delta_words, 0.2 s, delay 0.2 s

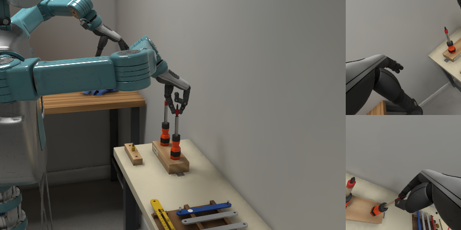R 31 497 1333, 2 100 -3, 100 -2 -3, 0, tips 15 36 124, 16 57 126, 6 45 64. L -214 413 1616, 0 100 0, -94 0 -33, 96, tips 15 12 123, 21 -106 124, 4 -106 125. Base. Camera 705, 1 36 93, 100 -3 0

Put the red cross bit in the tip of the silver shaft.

R left 1 down 4 ccw 7 close 1t502512496i502487495m500500500 L right 0 B500500500
